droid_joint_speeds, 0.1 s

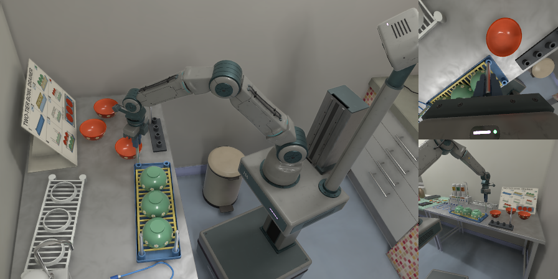R joints 31 42 -8 84 7 54 10, 534 -345 975, 0 0 -100, -78 -63 0, 11. Torso joints 565. Base. Camera 845 584 2047, -40 -56 -72, -87 47 11

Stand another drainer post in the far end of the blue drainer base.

[0.00, 0.08, 0.01, 0.02, 0.01, -0.10, 0.00, 1.00, -0.001, 0.000, 0.000, 0.00]
